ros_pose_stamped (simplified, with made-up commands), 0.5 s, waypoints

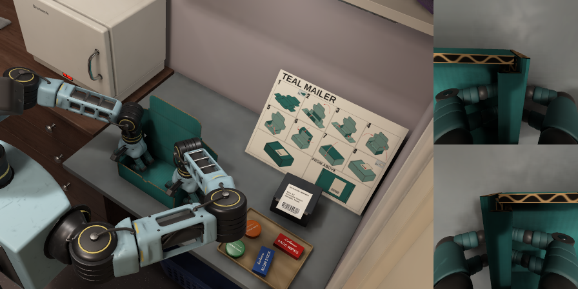R 482 -162 -8, 0 0 -100, 1 100 0, 5, tips 19 -12 108, 19 9 105, -19 9 106, -19 -12 108. L 483 45 -8, 0 0 -100, 0 100 0, 5, tips 19 11 107, 19 -10 105, -19 -10 105, -19 11 108. Base. Camera -191 -603 1139, 59 32 -74, 55 -83 9
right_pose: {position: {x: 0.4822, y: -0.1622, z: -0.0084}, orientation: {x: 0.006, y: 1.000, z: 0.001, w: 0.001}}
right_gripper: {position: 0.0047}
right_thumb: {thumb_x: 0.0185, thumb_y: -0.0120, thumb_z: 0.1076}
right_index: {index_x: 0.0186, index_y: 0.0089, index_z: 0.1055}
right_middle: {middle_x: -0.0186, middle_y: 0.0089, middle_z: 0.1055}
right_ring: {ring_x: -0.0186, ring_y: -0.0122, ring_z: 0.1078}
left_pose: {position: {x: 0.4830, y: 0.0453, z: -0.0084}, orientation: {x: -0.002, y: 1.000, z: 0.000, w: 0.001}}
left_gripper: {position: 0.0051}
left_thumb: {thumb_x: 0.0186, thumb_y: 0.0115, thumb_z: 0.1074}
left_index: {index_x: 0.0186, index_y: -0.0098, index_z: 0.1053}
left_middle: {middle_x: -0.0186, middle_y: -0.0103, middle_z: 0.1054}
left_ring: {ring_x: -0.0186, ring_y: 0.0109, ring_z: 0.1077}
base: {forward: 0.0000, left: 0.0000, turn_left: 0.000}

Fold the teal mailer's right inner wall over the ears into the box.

right_pose: {position: {x: 0.4835, y: -0.1644, z: -0.0171}, orientation: {x: 0.006, y: 1.000, z: 0.000, w: 0.000}}
right_gripper: {position: 0.0036}
right_thumb: {thumb_x: 0.0185, thumb_y: -0.0119, thumb_z: 0.1083}
right_index: {index_x: 0.0186, index_y: 0.0089, index_z: 0.1059}
right_middle: {middle_x: -0.0186, middle_y: 0.0088, middle_z: 0.1060}
right_ring: {ring_x: -0.0186, ring_y: -0.0120, ring_z: 0.1086}
left_pose: {position: {x: 0.4823, y: 0.0408, z: -0.0172}, orientation: {x: -0.003, y: 1.000, z: -0.001, w: 0.000}}
left_gripper: {position: 0.0041}
left_thumb: {thumb_x: 0.0186, thumb_y: 0.0107, thumb_z: 0.1073}
left_index: {index_x: 0.0186, index_y: -0.0105, index_z: 0.1049}
left_middle: {middle_x: -0.0186, middle_y: -0.0110, middle_z: 0.1051}
left_ring: {ring_x: -0.0186, ring_y: 0.0101, ring_z: 0.1076}
